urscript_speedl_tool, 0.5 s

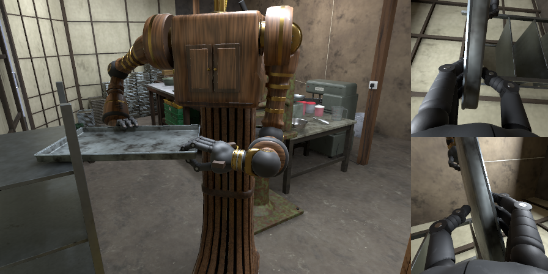R -284 301 943, 53 -30 -79, -17 -95 26, 32, tips 0 -26 145, 23 22 146, 0 23 146, -23 25 146. L -67 301 732, -94 -2 35, -2 100 0, 0, tips 0 8 144, 23 -7 146, 0 -7 146, -23 -8 145. Camera 1426, -1 33 95, 100 3 0

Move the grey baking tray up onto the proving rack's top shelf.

speedl(in_tool([0.018, 0.001, 0.013, 0.00, 0.00, 0.00]), a=5) # right
rq_move(192) # right
set_thumb([0.000, 0.002, 0.000]) # right
set_index([0.000, 0.000, 0.000]) # right
set_middle([0.000, -0.002, 0.001]) # right
set_ring([0.000, -0.004, -0.001]) # right
speedl(in_tool([0.000, 0.000, 0.000, 0.00, 0.00, 0.00]), a=5) # left
rq_move(255) # left
set_thumb([0.000, 0.000, 0.000]) # left
set_index([0.000, 0.000, 0.000]) # left
set_middle([0.000, 0.000, 0.000]) # left
set_ring([0.000, 0.000, 0.000]) # left
